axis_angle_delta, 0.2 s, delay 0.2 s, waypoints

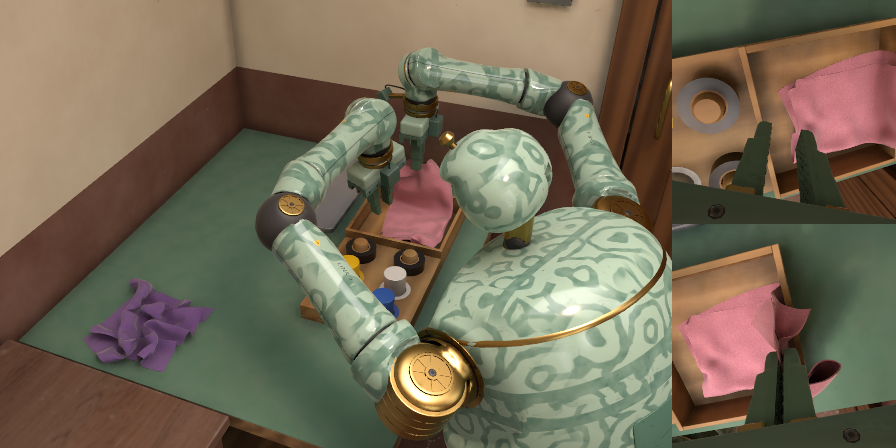R 606 -261 123, 1 1 -100, 40 -92 0, 2. L 560 -105 122, 7 -22 -97, 1 -98 22, 22. Base. Camera -257 764 955, 59 -54 -59, -69 -72 -3

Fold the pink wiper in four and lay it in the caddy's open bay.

right position: -0.8 2.8 -0.5; rotation: -0.93 -0.37 -0.02 2.5; gripper: 0.0
left position: 1.3 4.3 1.0; rotation: 0.23 -0.14 -0.96 17.7; gripper: 3.0
base: 0.0 0.0 -0.1
